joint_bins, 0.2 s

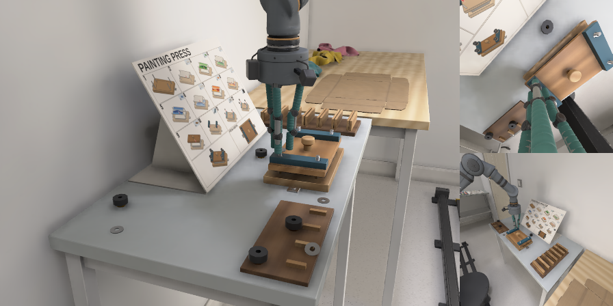R joints 4 12 41 95 -14 52 -28, 603 -120 85, 0 0 -100, -2 -100 0, 22. Torso joints 731. Base. Camera 386 721 416, 34 -86 -37, -93 -36 -2

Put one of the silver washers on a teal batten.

128 128 130 129 129 124 129 32 128 128 128 128
